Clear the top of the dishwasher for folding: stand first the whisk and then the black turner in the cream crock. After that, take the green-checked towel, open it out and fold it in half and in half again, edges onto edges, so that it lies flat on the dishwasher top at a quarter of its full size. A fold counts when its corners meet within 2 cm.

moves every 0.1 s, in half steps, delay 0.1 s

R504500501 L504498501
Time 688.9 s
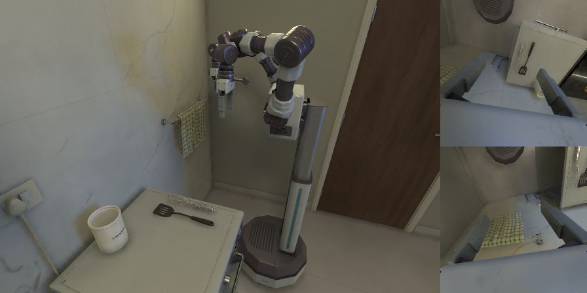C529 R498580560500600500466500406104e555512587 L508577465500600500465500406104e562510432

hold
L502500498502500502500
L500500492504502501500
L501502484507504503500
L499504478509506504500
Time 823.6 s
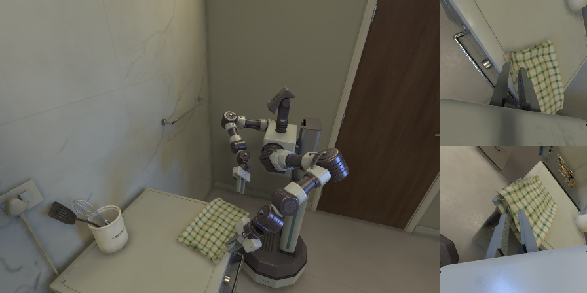C529 R526690459484548413433431474020e518629576 L505687379436577505466466588018e602607407

R505496503
R502498502500500498500
L502498502500500500500
R502498502500500500500
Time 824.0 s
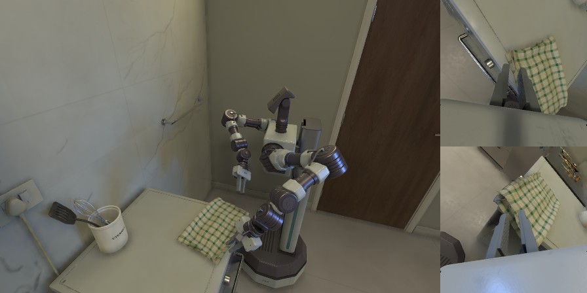C529 R527690460484550415430434474020e519625575 L505686378438579504467469589018e601604408

hold
hold
hold
L495500513497508495540
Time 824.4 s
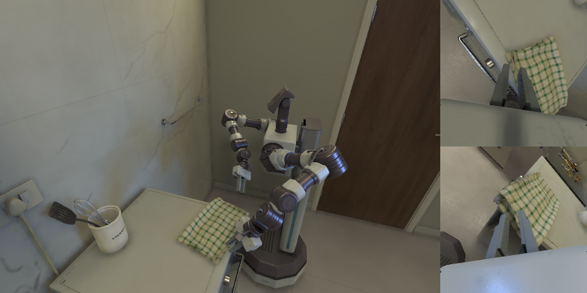C529 R527690460484550415430433474020e519625575 L505686378438579504467469589018e600604408

L487502527494516489540
L477506546490524482540
L469510557487530476540
L464512565486536472540
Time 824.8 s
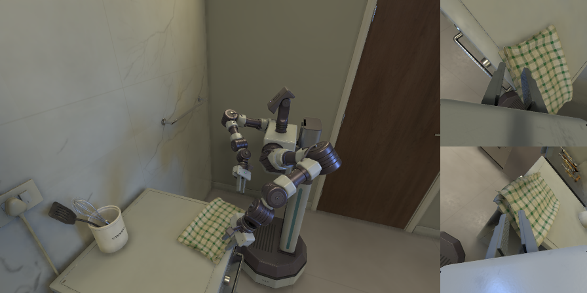C529 R527690460484550415430433474020e519625575 L502687385447585507476477594036e594600408

L465512567486538470540
L467510566486538470540
L468510564486536470540
L466512562486536472533
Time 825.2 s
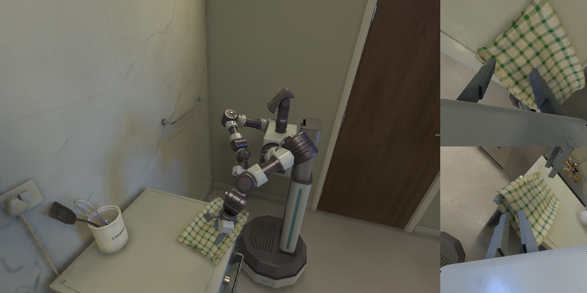C529 R527690460484550415430433474020e519625575 L494690399470595509500491600072e572591410

L466516562486534472500
L466524562486534474500
L467532560487532476500
L473534548490526482500
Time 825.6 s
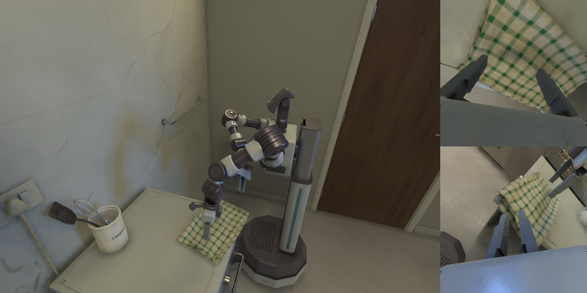C529 R527690460484550415430433474020e519625575 L486695412491600504524498597100e548587417

L483532534493516487500
L491528518497508495500
L499524506
L502518502
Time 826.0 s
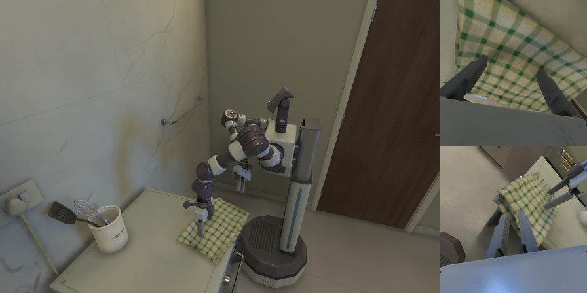C529 R527690460484550415430433474020e519625575 L482702418500600500534500594100e533589422

L504512501
L502506502
hold
hold
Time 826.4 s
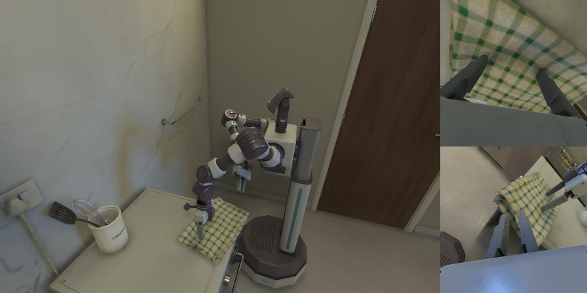C529 R527690460484550415430433474020e519625575 L482705418500600500534500594100e532591421

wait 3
L502500500
L498500498
L493500497
L484500493
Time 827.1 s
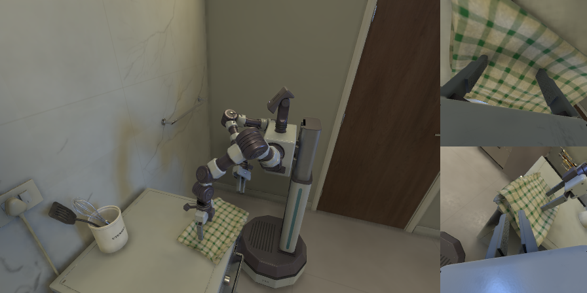C529 R527690460484550415430433474020e519625575 L482705418500600500534500594100e531591421

L479500488
L475500487
L470500486
L470500486
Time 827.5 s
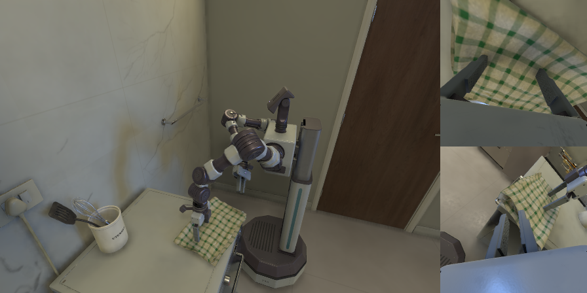C529 R527690460484550415430433474020e519625575 L477705416500600500534500594100e528593422

L472500485
L473500487
L472500485
L470500486
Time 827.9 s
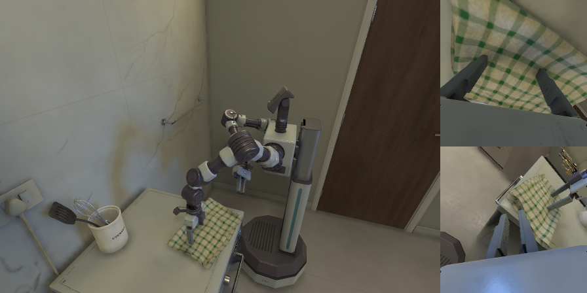C529 R527690460484550415430433474020e519625575 L471705413500600500534500594100e524595423

L472500485
L472500485
L472500485
L472500485
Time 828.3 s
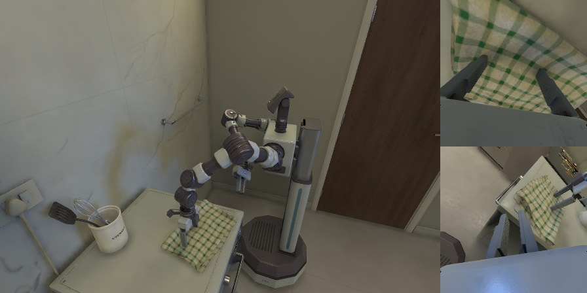C529 R527690460484550415430433474020e519625575 L464705409500600500534500594100e519598424

L473500487
L473500487
L475500487
L481500490
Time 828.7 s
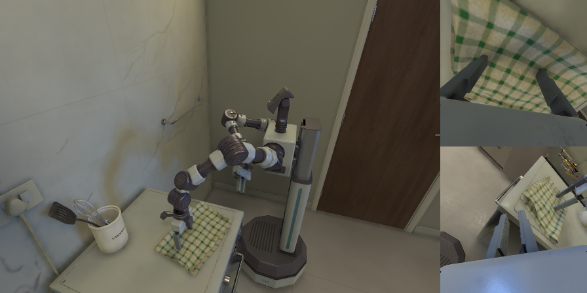C529 R527690460484550415430433474020e519625575 L458705406500600500534500594100e514601426

L489500494
hold
L500500500
hold
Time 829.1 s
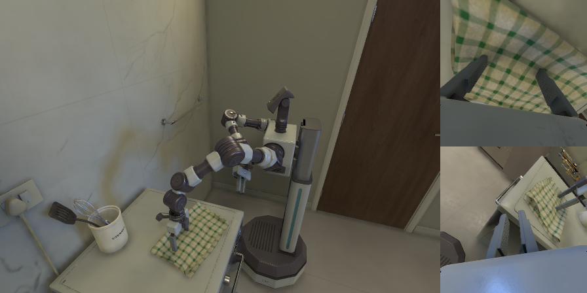C529 R527690460484550415430433474020e519625575 L455705405500600500534500594100e511603427

hold
L502488502
L504480501498504500500
L510472500495516505500
L516466501489528508500
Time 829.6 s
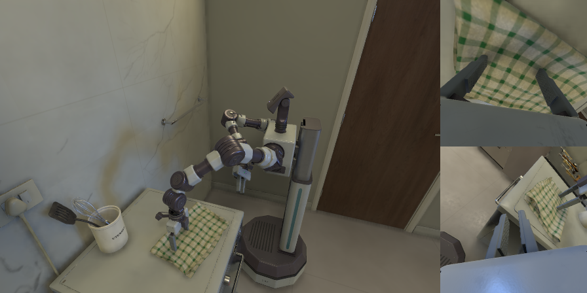C529 R527690460484550415430434474020e519625575 L455704405500600500535500594100e512602428

L519462502486538511500
L521466504484544513500
L521470504484548513500
L526474505484548513500e554472483
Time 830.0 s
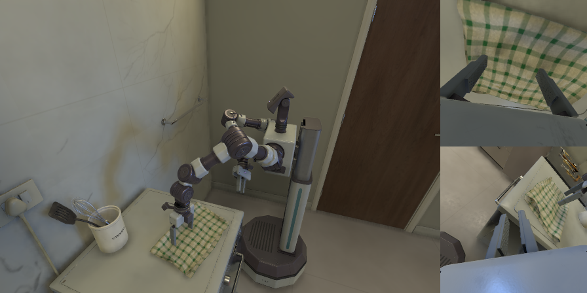C529 R527690460484550415430433474020e519625575 L458697405491599492558512581100e520593429

L535490513484546513500e564488462
L548506523484542513500e561496459
L550518526488532509500e543498473
L546524525493520506500e527502484
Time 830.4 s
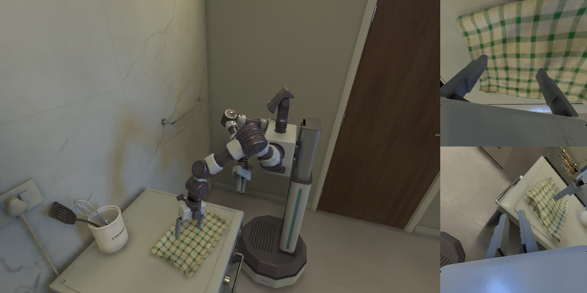C529 R527690460484550415430433474020e519625575 L465695407477596486579527555100e533588423

L539524522e514504489
L535518521500502500500
L537508519
L539502521e520504488
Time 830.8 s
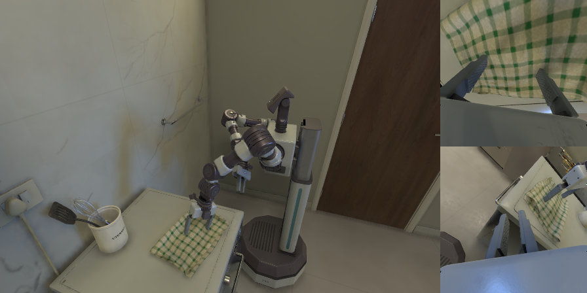C529 R527690460484550415430433474020e519625575 L473700412473595485583531546100e538588420

L539496519e527508480
L537498519e521506485
L535498519e517500492
L535498521e520504490
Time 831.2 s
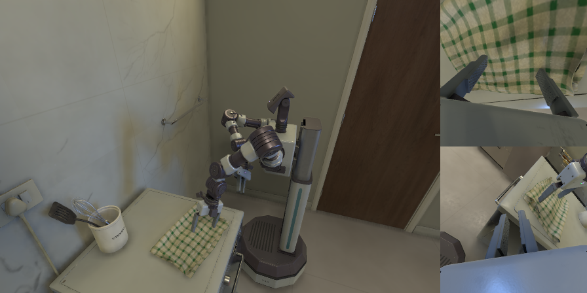C529 R527690460484550415430433474020e519625575 L481700416473595485583531546100e544588418

L537498521e523512483
L537498519e520508486
L537498519
R502500502 L537498519
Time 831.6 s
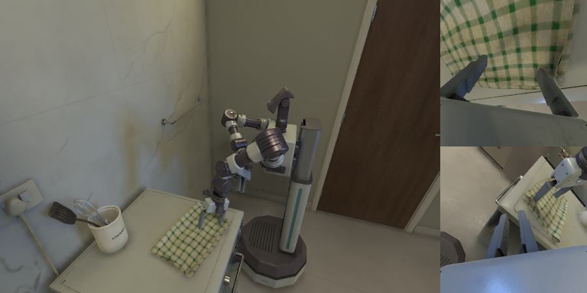C529 R527690460484550415430433474020e519625575 L488700420473595485583531547100e549588415

L537500521
L537498521e517504492
L534490517e526508486
L532478516e531502494
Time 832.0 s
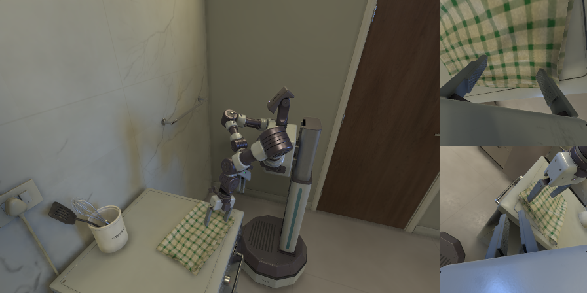C529 R527690460484550415430433474020e519625575 L495700424473595485583531547100e553587415

L527458511e544496497
L522444508e554500495
L518446507e547506490
L513458503e532510489
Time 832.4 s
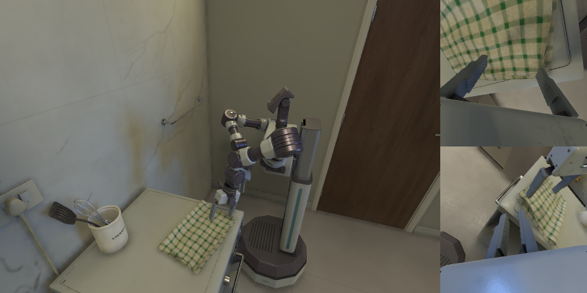C529 R527690460484550415430433474020e519625575 L501693426473595485583531546100e563587414

L506476501e515508493
hold
hold
hold
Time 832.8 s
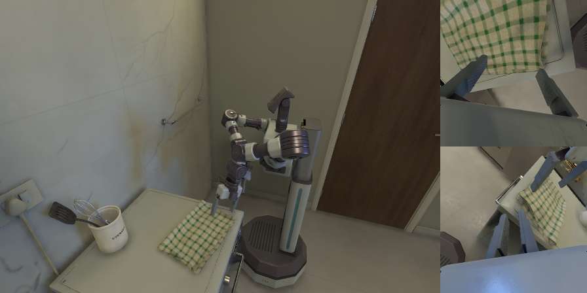C529 R527690460484550415430433474020e519625575 L502687426473595485583531547100e568588412

R488498500499506494516 L500500500500510498460e497520484
R469500498495512487500 L498504498499522494460e494536471
R446502497491520475500 L493510497500536490460
R428504497489528468500 L491512498499546486460
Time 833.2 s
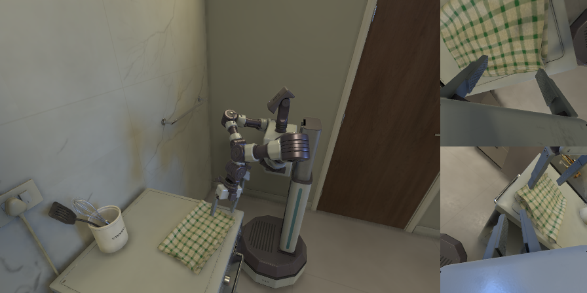C529 R524690460483549415426437478028e518626576 L502688426474596487587529540095e568592409

R420504498489530466500 L491512498499552484460
R422504498489530466500 L491512498499552484460
R422504498489530466500 L493512495499552484460
R422504496489532466500 L494512493499552484464
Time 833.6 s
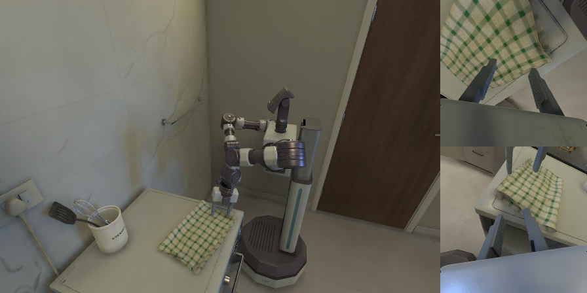C529 R507691459477547415410456500036e517634579 L499691425481598494598519506060e564596406

R423506495489532466500 L494514493499550484500
R427512491489530468500 L492518491499548486500e457498507
R428522480488528470500 L492526489499546486500e453502508
R437534470488526474500 L493536487500540488500e451512502
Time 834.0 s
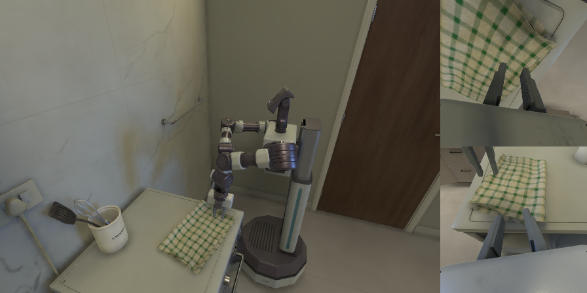C529 R490693457470547417405482524036e516641578 L497694424492600499595507470024e556597407

R448536468492522481500 L493536487500532492500
R463532471495518487500 L498530488499524494500
R483524485496510493500 L501520496499512496500
R497516496 L502508502
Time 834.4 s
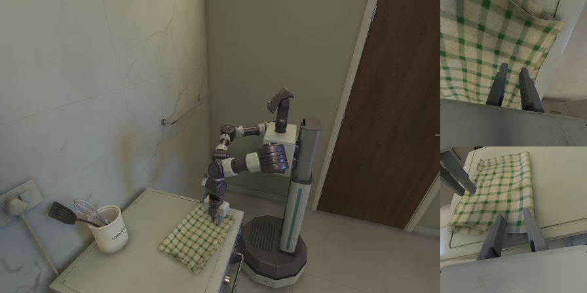C529 R478701451465547419408499539036e516651569 L495702421499600500585500447024e548599407

R500510502 L503502504
R502506500 L502502502
hold
hold
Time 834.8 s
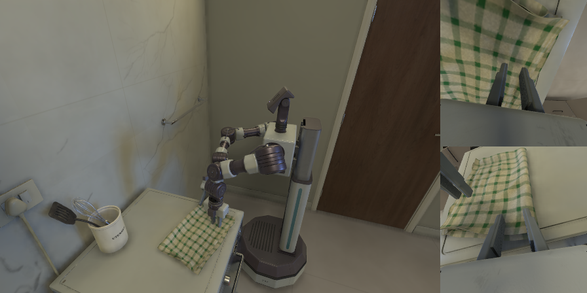C529 R477704450464547419409500541036e517654568 L495704421500600500584500446024e547600407

hold
hold
hold
R502500502 L506504507
R502502502 L511512512
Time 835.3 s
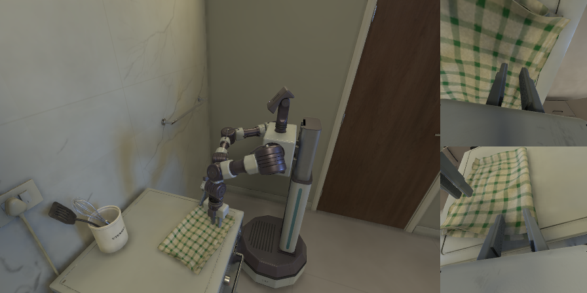C529 R477704450464547419409500541036e517654568 L495704421500600500584500446024e547600407

L514518518
L517516521
L520510527502500500500
L520502529
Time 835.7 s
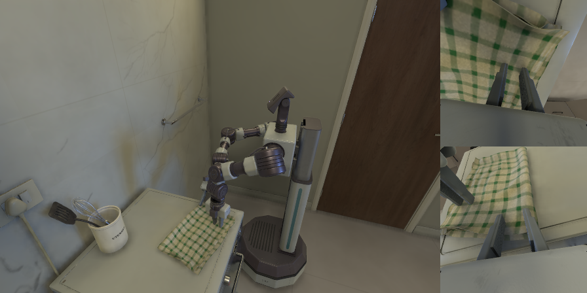C529 R477704450464547419409500541036e517654568 L498707424500600500584500446024e546602406

L520500529
L518498529
L518498529502502500500
L520498529
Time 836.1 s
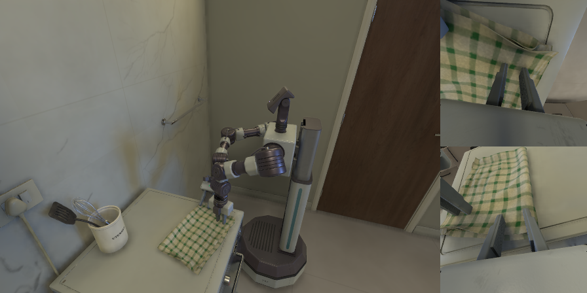C529 R477704450464547419409500541036e517654568 L501708430500600500584500446024e547602405

L520498529502500500500
L521498530502500500500
L521498530504500497500
L520498529504500497500
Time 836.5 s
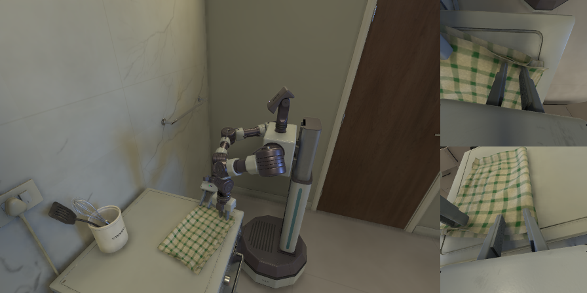C529 R477704450464547419409500541036e517654568 L505708436501600502584500445024e547602406

L520498529505500497500
L521498530505500497500
L521496530505500497500
L520492527504500497500
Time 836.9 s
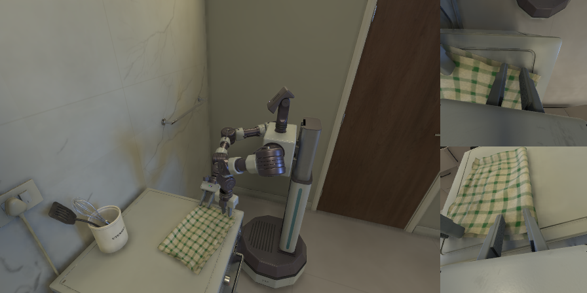C529 R477704450464547419409500541036e517654568 L509708442503600505584500445024e547602406

L514476520505500497500
L509460512505500497500
L505454505505500497500
L502460502
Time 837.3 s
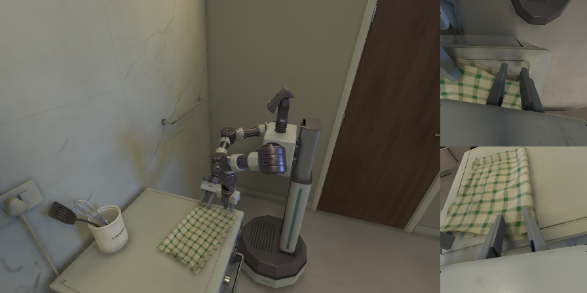C529 R477704450464547419409500541036e517654568 L512703446505600508584500445024e549599407

L502476500
hold
hold
hold
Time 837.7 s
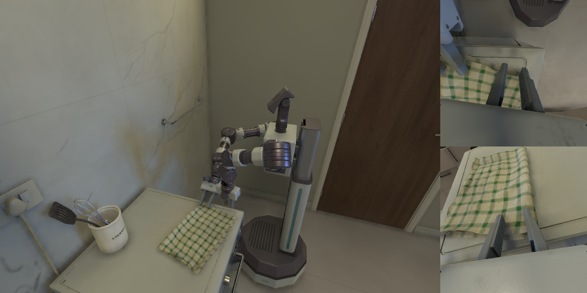C529 R477704450464547419409500541036e517654568 L512698446506599510584500445024e552596408

hold
hold
L502500500
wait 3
R502502502 L489496484504488501490
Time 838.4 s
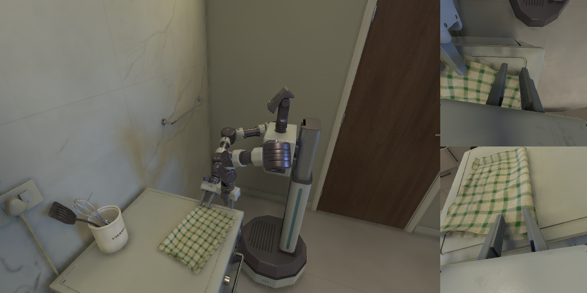C529 R477704450464547419409500541036e517654568 L512698446506599510584500445024e552597408

L472492465506476501500
L456490444508462500500
L447488431511454502500
L440486425511448504500
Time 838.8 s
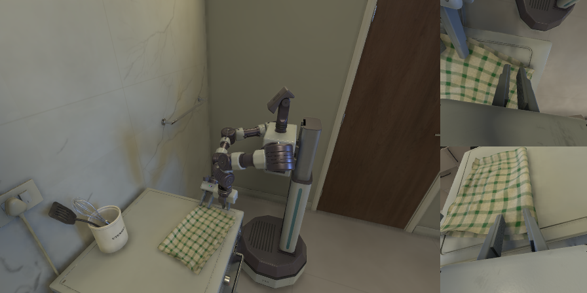C529 R477704450464546419409500541036e517654568 L506697439504599515591502460014e555598406

L441488424511448502500
L440488425511450502500
L440490425511450502500
L441496424511448502500
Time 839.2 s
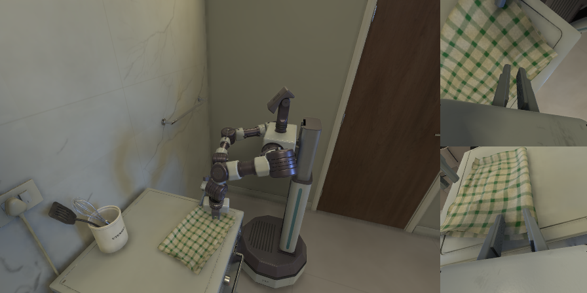C529 R477704450464546419409500541036e517654568 L493695422496597524600505496014e556602403

L444504426511448502500
L443508424509448504500
L443510424509448504500
L445510423511450502500
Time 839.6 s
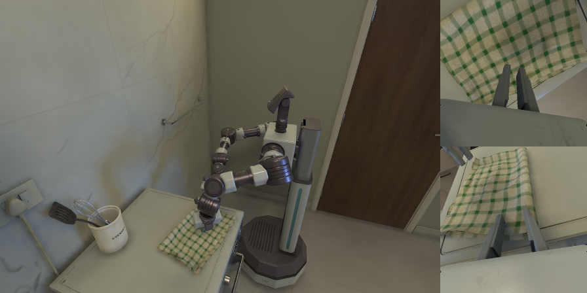C529 R477704450464546419409500541036e517654568 L480695406484595528594505535014e552609401

L446510425511450502500
L448512427509450504500
L455514430507454505500
L474522442507466503500
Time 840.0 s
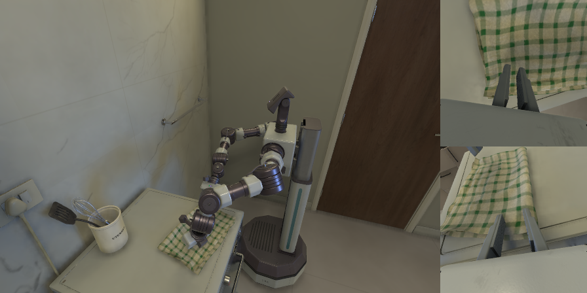C529 R477704450464546419409500541036e517654568 L468698389473592528575502566014e544617399

L493530458504478501500
L506532470502486502500
L514528477500490502500
L519520482
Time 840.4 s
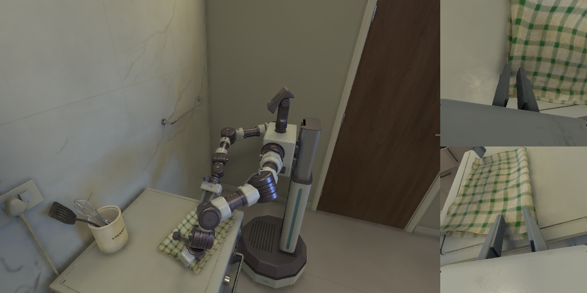C529 R477704450464546419409500541036e517654568 L465704379467591526561499580014e541624398

L523514485
L526506486
L526500486
L526498486
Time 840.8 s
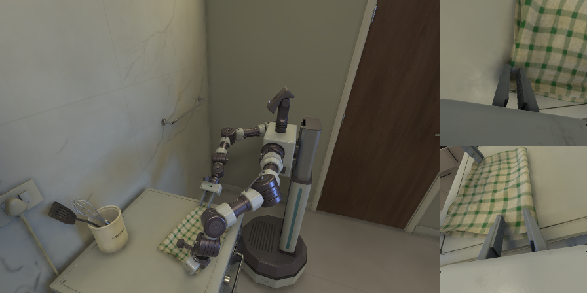C529 R477704450464546419409500541036e517654568 L469707375466590526559499581014e544626396

L524498487
L526498486
L526498486
L526498486
